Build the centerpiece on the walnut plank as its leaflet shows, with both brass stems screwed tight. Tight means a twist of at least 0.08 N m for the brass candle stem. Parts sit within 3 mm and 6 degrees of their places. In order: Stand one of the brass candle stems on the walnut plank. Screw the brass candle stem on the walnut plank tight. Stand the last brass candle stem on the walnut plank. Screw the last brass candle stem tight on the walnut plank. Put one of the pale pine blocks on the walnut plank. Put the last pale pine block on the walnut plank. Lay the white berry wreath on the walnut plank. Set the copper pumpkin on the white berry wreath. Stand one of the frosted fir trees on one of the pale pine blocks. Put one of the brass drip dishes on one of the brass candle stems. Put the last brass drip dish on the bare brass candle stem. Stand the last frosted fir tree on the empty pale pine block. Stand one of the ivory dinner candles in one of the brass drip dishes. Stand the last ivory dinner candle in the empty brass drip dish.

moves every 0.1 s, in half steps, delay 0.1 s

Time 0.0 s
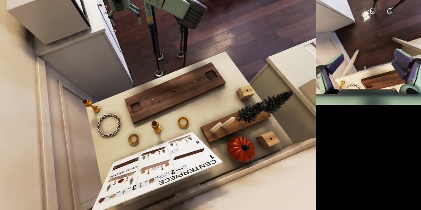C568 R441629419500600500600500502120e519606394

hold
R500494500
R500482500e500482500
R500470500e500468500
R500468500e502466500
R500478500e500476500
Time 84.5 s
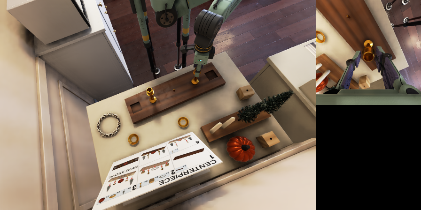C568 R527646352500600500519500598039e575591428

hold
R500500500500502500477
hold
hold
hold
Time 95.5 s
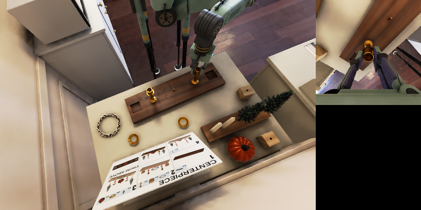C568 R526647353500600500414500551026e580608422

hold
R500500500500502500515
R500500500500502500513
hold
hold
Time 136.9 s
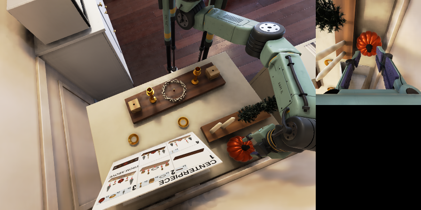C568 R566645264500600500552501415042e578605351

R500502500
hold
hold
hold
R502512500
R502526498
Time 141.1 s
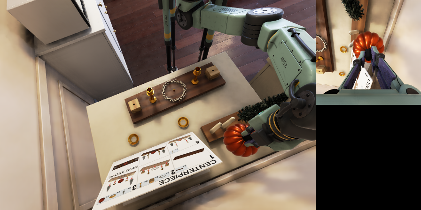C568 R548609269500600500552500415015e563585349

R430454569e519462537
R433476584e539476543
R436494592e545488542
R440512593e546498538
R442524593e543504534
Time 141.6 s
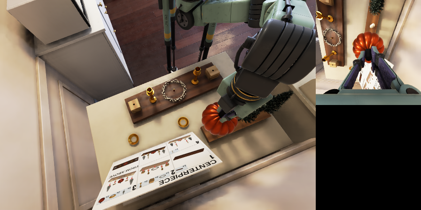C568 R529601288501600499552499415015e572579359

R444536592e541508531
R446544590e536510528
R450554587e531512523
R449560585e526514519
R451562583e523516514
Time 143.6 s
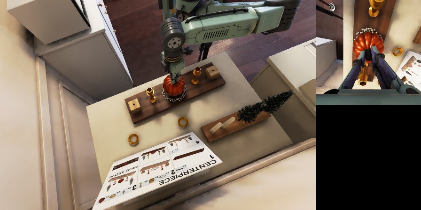C568 R498643341500600500552500415015e584592363

R500524500
R500526500e504508499
R500520500e502504500
R500512500e502500502
hold
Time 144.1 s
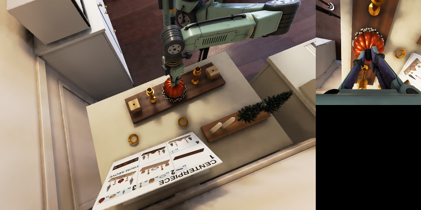C568 R497649341500600500552500415015e585594362

hold
R500502500500500500517
hold
hold
hold
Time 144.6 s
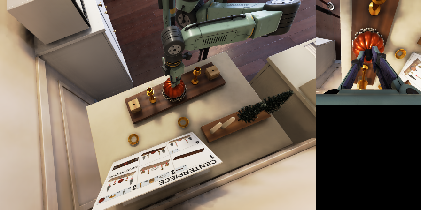C568 R497649341500600500552500415028e585594363

hold
hold
R500496500
R500486500
R502470500
R504446499
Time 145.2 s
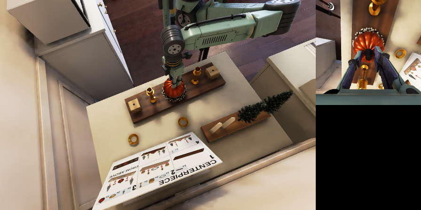C568 R498647341500600500552500415032e585593363

R511426494500500500538
R529416482e507476523
R549412470e514480532
R568420460e521490533
R578430452e522500528
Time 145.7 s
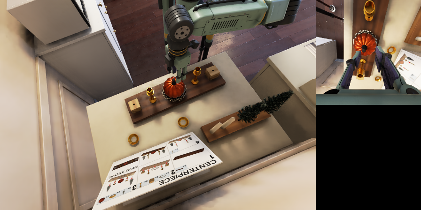C568 R505627336499600500552500415047e587588369

R585442447e519504525
R587450445e516504521
R591454444e512486530
R591456446e507472535
R595458443e505480526
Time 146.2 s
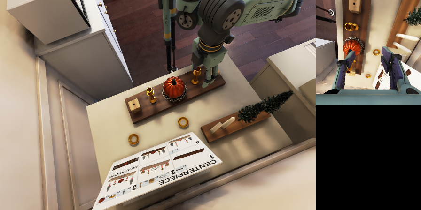C568 R527612323499600500552501415070e591586377

R595466443e502494508
R598476440e502502502
R597488443e500500502
R599504442e502502500
R597518443e503510495
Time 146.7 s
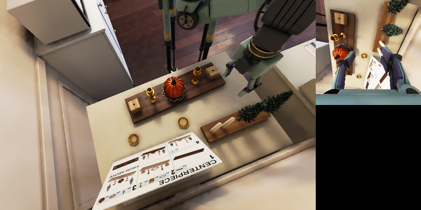C568 R552605308499600501552501415070e592586378

R590530448e504518491
R577538455e505520493
R553536469e504506501
R529528482e502492510
R515518491e502490510
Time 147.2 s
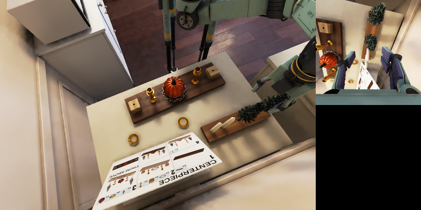C568 R571613297499600501552501415070e593588377

R506510497
R502504500
hold
hold
hold
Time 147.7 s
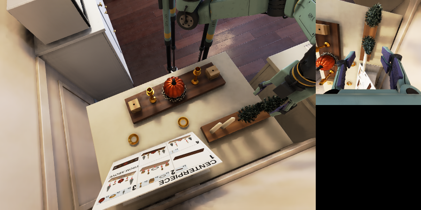C568 R573615297500600500552500415070e593588378

R500516498
R500532498
R500554500
R500568500e518532509
R500570500e516530509
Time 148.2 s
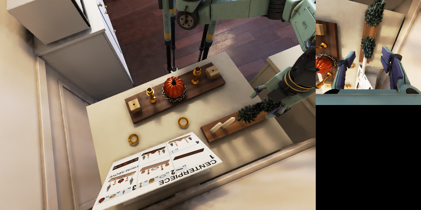C568 R573625296500600500552500415070e596593378

R500564500
R500546500
R500530500
R500516500
hold
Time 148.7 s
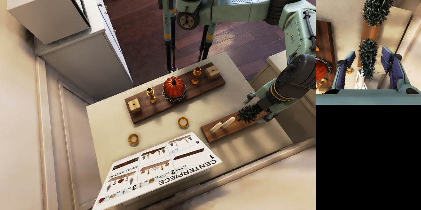C568 R573636296500600500552500415070e598599380

hold
R498500500500500500460
hold
hold
hold
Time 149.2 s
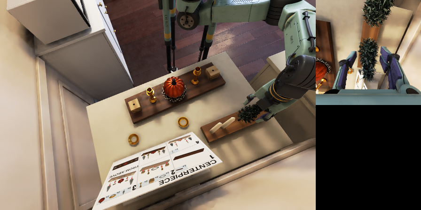C568 R572636296500600500552500415056e599599380

hold
hold
hold
hold
hold
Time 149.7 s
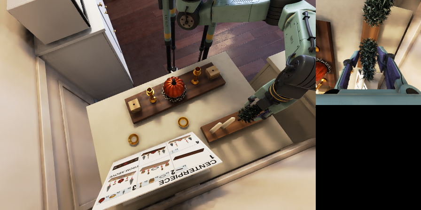C568 R572636296500600500552500415049e599599380

hold
R500490500
R500478500
R500462500
R500452500e489474496
R500460500e489474496
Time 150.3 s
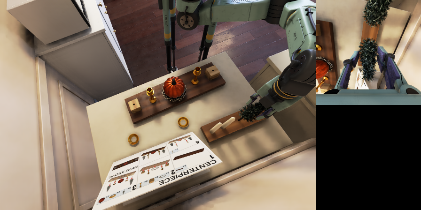C568 R572629296500600500552500415049e597596379

R502472500e491480498
R500486500
R500492500
hold
hold
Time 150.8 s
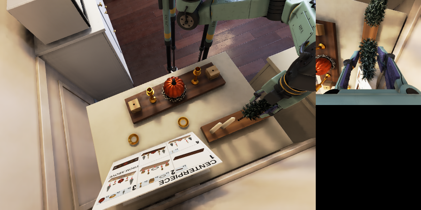C568 R572625296500600500552500415049e596593379

hold
R491496508
R479492518
R457482533
R437476543e499480515
R417470545e491472506
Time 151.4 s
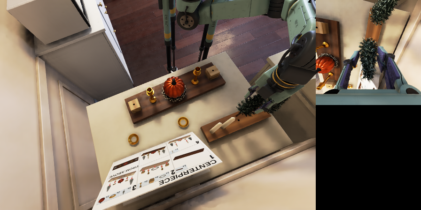C568 R564622302500600499552499415049e596591381

R406470541e485472497
R394472531e476472482
R392476523e470472471
R391478515e463470464
R386482512e458470461
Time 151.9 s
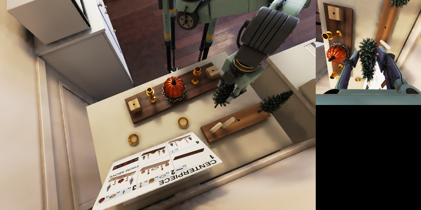C568 R538615310500600500552500415049e590583377

R386486510e453472458
R388490509
R388494511e451500438
R388496511
R388500511
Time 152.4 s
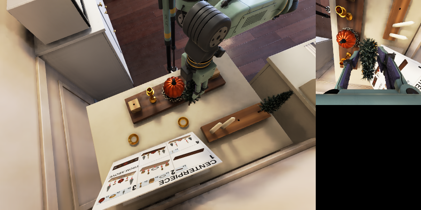C568 R508612313500600500552500415049e577579363

R390500511e433506438
R388500511e429510438
R388502511e423498450
R390504511e420500454
R389504513e413512450
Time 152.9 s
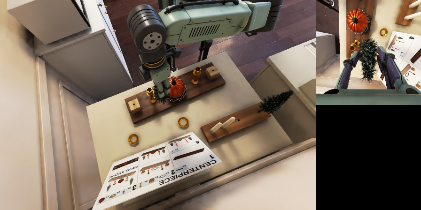C568 R478613316501600500552500415049e557579349

R390508511e412510458
R390508511e410498468
R399510513e417494479
R415512512e428498485
R438512506e449502489
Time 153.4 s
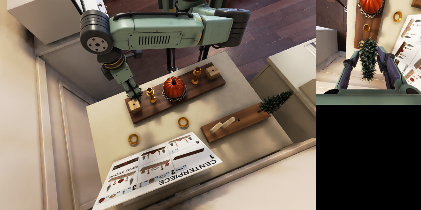C568 R451615319501600500552500415049e534580341

R462510503e470502494
R482506501e485502497
R494504499e496502499
R498502500
hold
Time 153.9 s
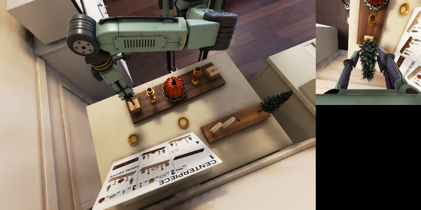C568 R446617319500600500552500415049e530580340

R500500500
hold
hold
hold
R500508500
R500516500
